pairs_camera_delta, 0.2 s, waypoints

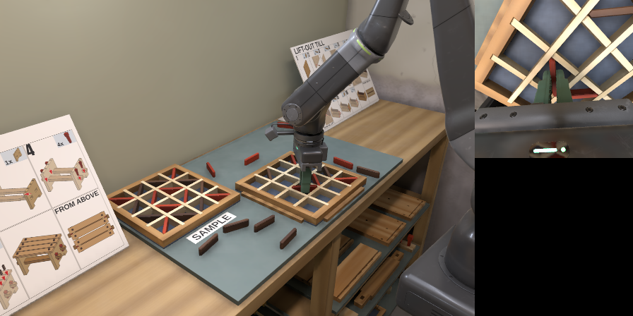R 166 70 1036, 1 89 46, -6 -46 89, 7. Base. Camera 575, -1 -89 -46

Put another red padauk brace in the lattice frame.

position x=+0 y=+5 z=+3 grip=+11 | base forward=+0 left=+0 turn_left=+0.0
